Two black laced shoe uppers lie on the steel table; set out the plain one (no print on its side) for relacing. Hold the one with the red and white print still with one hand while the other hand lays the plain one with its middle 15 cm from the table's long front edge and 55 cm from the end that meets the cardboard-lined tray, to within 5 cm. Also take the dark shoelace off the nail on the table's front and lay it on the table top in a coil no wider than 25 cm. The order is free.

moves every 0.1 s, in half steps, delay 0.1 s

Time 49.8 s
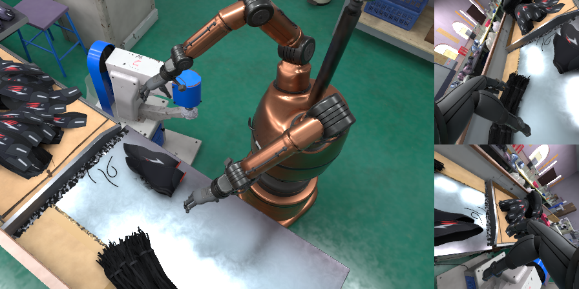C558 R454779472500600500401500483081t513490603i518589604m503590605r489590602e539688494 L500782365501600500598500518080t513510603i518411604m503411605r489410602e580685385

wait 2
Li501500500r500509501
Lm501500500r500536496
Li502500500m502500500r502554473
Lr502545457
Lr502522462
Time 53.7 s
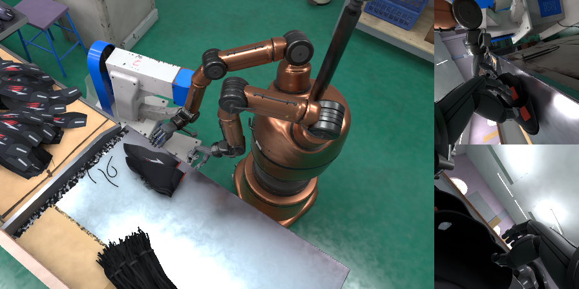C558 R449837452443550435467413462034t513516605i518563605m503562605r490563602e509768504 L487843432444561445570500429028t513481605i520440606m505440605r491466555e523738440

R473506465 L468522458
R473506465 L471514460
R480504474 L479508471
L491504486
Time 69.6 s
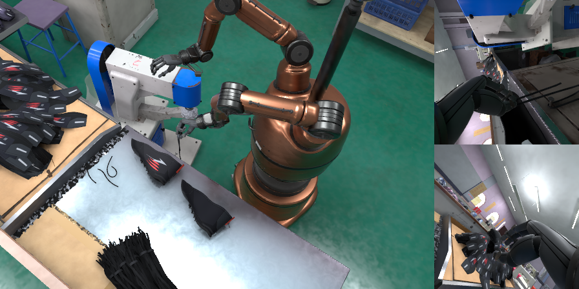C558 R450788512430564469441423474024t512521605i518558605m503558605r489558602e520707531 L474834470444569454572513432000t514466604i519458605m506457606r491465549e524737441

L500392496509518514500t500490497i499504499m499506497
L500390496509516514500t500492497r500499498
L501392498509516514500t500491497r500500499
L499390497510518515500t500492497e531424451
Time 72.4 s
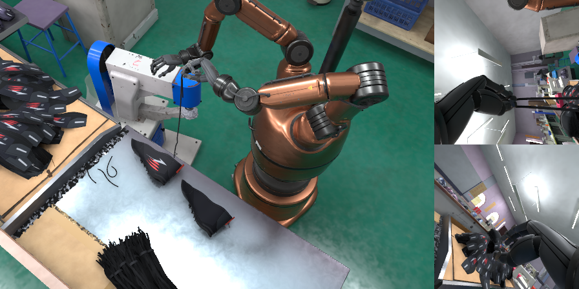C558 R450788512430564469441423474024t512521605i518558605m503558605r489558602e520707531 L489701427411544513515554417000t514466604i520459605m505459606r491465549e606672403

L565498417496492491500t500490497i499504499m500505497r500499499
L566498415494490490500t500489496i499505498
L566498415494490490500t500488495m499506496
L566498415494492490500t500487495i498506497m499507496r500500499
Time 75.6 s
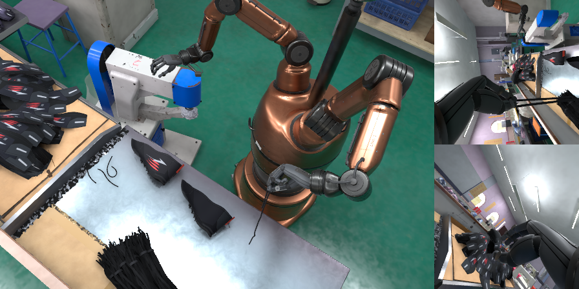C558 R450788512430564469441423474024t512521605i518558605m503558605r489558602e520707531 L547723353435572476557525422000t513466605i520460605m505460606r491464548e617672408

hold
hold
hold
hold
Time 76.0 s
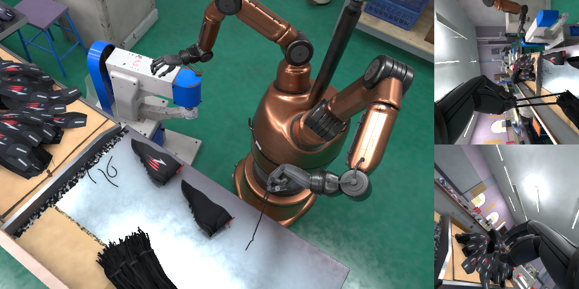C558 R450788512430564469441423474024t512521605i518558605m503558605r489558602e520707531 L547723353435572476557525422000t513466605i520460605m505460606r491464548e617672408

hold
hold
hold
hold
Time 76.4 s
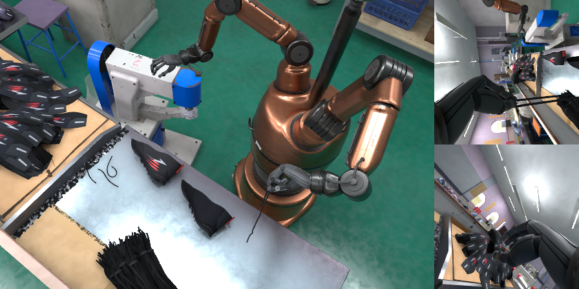C558 R450788512430564469441423474024t512521605i518558605m503558605r489558602e520707531 L547723353435572476557525422000t513466605i520460605m505460606r491464548e617672408

hold
hold
hold
hold
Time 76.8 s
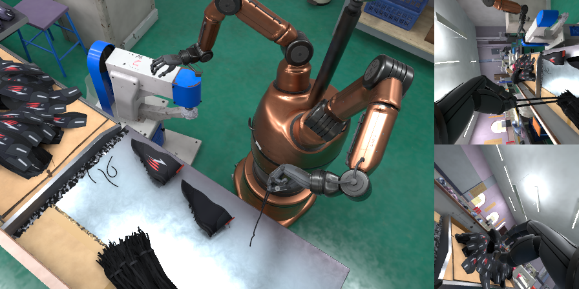C558 R450788512430564469441423474024t512521605i518558605m503558605r489558602e520707531 L547723353435572476557525422000t513466605i520460605m505460606r491464548e617672408

hold
hold
hold
L499536484501498498500
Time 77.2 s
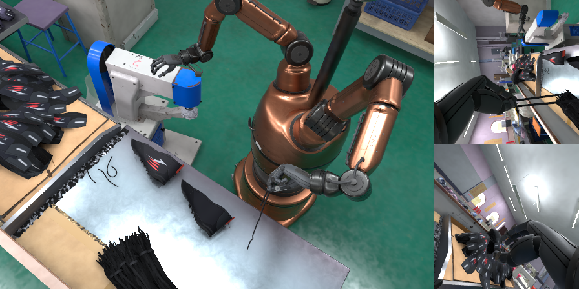C558 R450788512430564469441423474024t512521605i518558605m503558605r489558602e520707531 L547723353435572476557525422000t513466605i520460605m505460606r491464548e617672408

L500570466503498495500
L507580447505498491500
L522574441503496490500
L541570452503496490500
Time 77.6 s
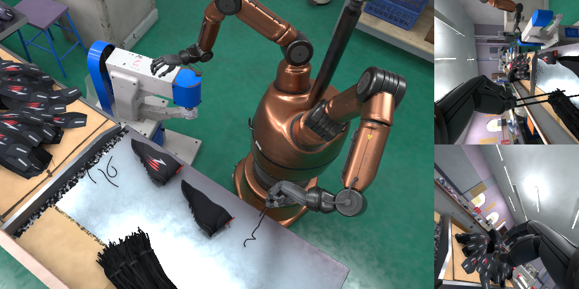C558 R450788512430564469441423474024t512521605i518558605m503558605r489558602e520707531 L549739343439576477560524423000t513466605i520460605m505460606r491464548e609675397

L555568468506496489500
L562568490506496489500
L562570510506496489500
L554570535506496489500
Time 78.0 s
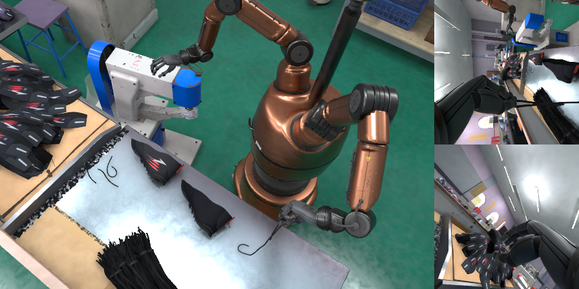C558 R450788512430564469441423474024t512521605i518558605m503558605r489558602e520707531 L562754340446581478563522426000t513466605i520460605m505460606r491464548e605678391

L541570551504496488500
L517570561504496488500t500491497m500505498
L498570564506496489500t500490496i499504498m500505497
L474570558506498489500t500488496i499505498m499506497r500500499
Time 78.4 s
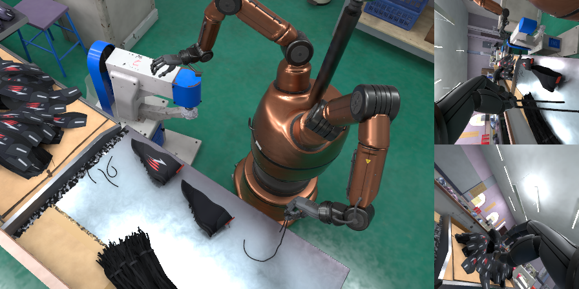C558 R450788512430564469441423474024t512521605i518558605m503558605r489558602e520707531 L567770352453586480567520429000t514466605i520460605m506460606r491464548e606678391

L455570546504498488500t500487495i498506498m499507496
L440570527506498489500t500485495
L434568508506496489500t501484494i498506498m499508496
L437568482506496489500
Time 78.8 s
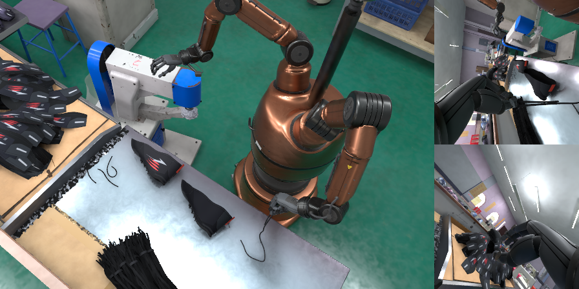C558 R450788512430564469441423474024t512521605i518558605m503558605r489558602e520707531 L555786359461590482570517431000t514465605i520460605m507461606r491464547e598682384

L446570465506496489500t500484493
L463570446504496488500t500483493
L482570436503496490500
L507570436505496491500
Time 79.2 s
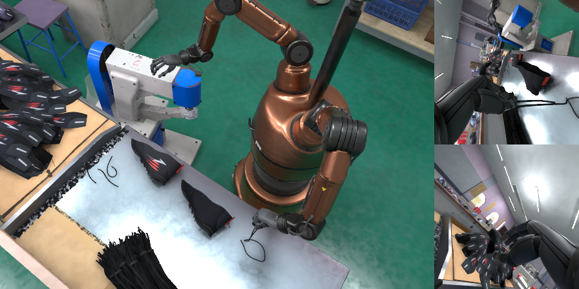C558 R450788512430564469441423474024t512521605i518558605m503558605r489558602e520707531 L547803346469594485573514434000t514466605i521461604m506461606r491464547e586695372

L528568443505496491500e483564450
L548570457504496488500e497560455
L559570475504496488500
L563570497505496491500t500487496i498504499m498506497
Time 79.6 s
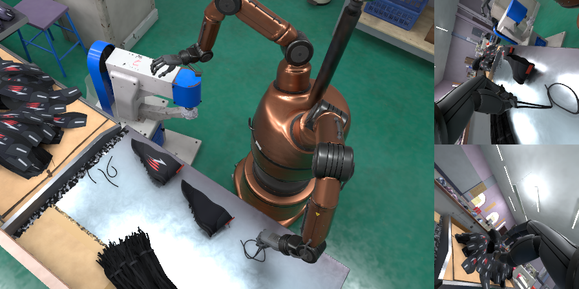C558 R450788512430564469441423474024t512521605i518558605m503558605r489558602e520707531 L556817339477596488576510436000t514466605i521461604m506461606r491464547e584708362

L560570518505496491500t499491497i498502499m498504497
L549570540504496488500
L535570554504498488500r500500501
L509568564506498489500
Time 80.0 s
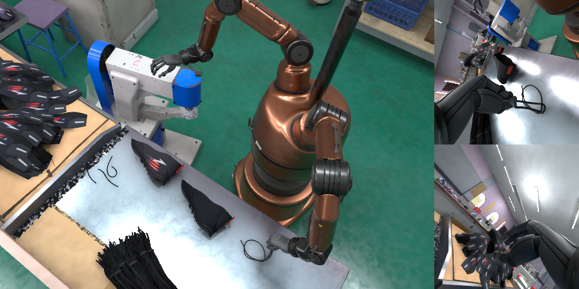C558 R450788512430564469441423474024t512521605i518558605m503558605r489558602e520707531 L567833346484598491578507438000t513465605i520460605m504461606r491464547e584718357

L489568564506496489500m500505498
L473562551503496490500i499505498
L464556538502498492500
L456552527504498493500
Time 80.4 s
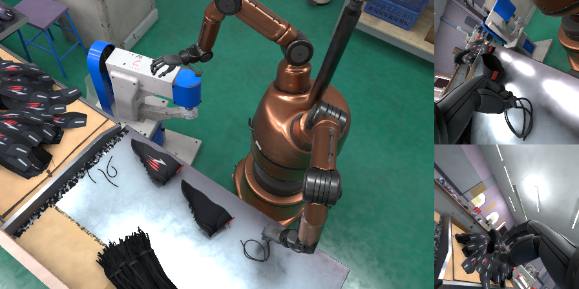C558 R450788512430564469441423474024t512521605i518558605m503558605r489558602e520707531 L562847358491599494580503440000t513465605i521460605m505461606r491464548e579727355

L455546517504498493500
L471526507
hold
L500500500
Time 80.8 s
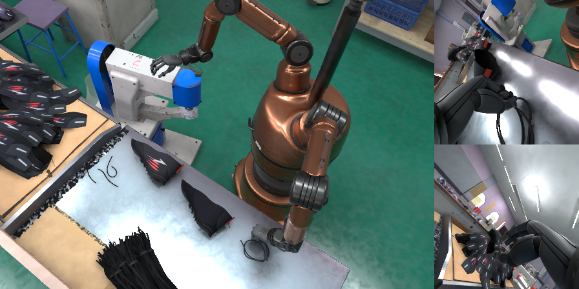C558 R450788512430564469441423474024t512521605i518558605m503558605r489558602e520707530 L556853360495600495580502441000t513465605i521460605m505461606r491464548e574732355

hold
Li498503499
Lt500496499i500497501m500506496
Lt499513502i500479504m499510485r500501502
Lt499528502i498464503m499510469r500501504
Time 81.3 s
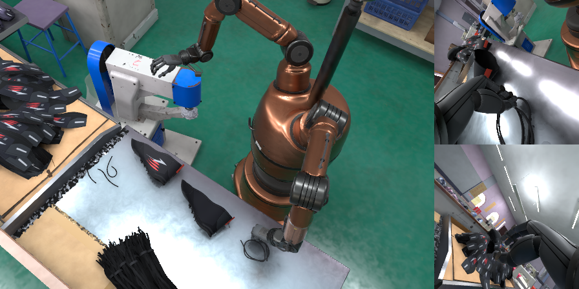C558 R450788512430564469441423474024t512521605i518558605m503558605r489558602e520707531 L556853360494600495581502441000t514467606i521456606m505464602r491464548e574732355

Lt498536500i493461500m500502462r500502506
Lt500529498i494472497m501494474r500501506
Lt500522496i496482496m501492487
Li497491497
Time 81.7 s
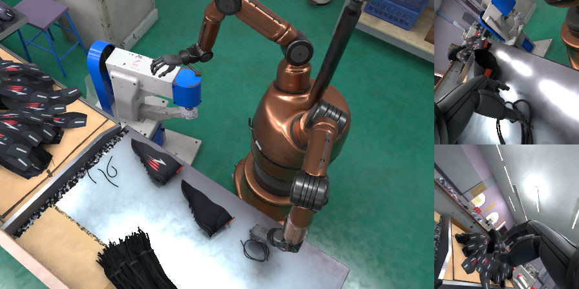C558 R450788512430564469441423474024t512521605i518558605m503558605r489558602e520707531 L556853360494600495581502441046t513501606i516418606m504466565r491466555e574732355

hold
hold
L507454508i499498499
L512408515
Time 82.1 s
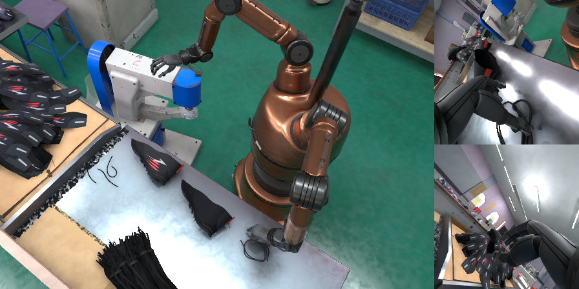C558 R450788512430564469441423474024t512521605i518558605m503558605r489558602e520707531 L556852360495600495580502441059t513510603i513413605m505463563r491466556e575729356

L515390519
L514394521
L513392518
L513402518
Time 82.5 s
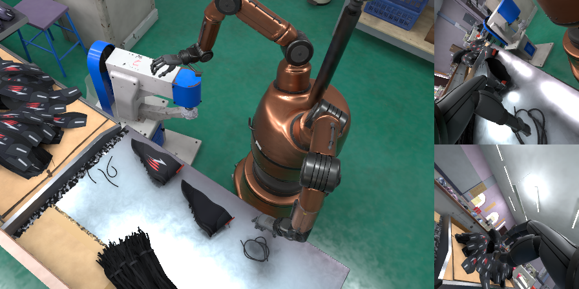C558 R450788512430564469441423474024t512521605i518558605m503558605r489558602e520707531 L559829364494600495581502441059t513510603i513414605m505463563r491466556e580706365

L510440512
L503480504
hold
hold
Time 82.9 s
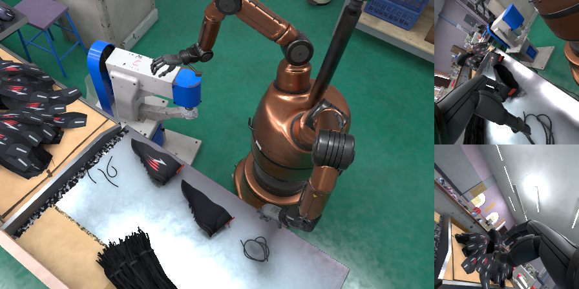C558 R450788512430564469441423474024t512521605i518558605m503558605r489558602e520707531 L561818366494600495581502441059t513510603i513414605m505463563r491466556e582699369

hold
L502498501
hold
hold
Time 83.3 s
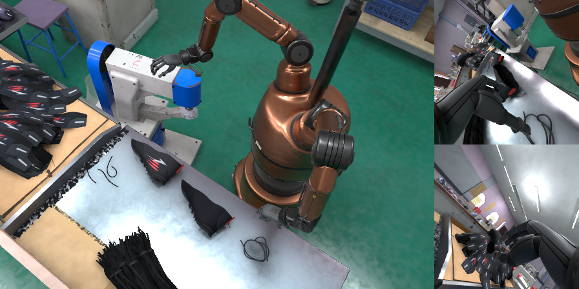C558 R450788512430564469441423474024t512521605i518558605m503558605r489558602e520707531 L561818366494600495581502441059t513510603i513414605m505463563r491466556e582699369

L500500500
hold
hold
hold
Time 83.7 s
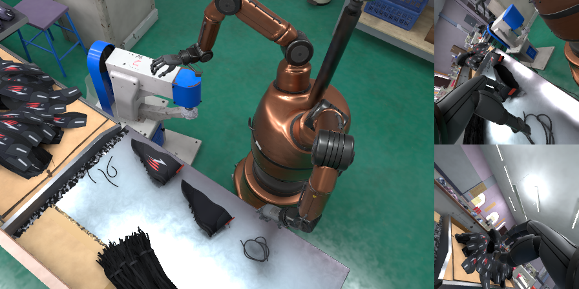C558 R450788512430564469441423474024t512521605i518558605m503558605r489558602e520707531 L561818366494600495581502441059t513510603i513414605m505463563r491466556e582699369

hold
hold
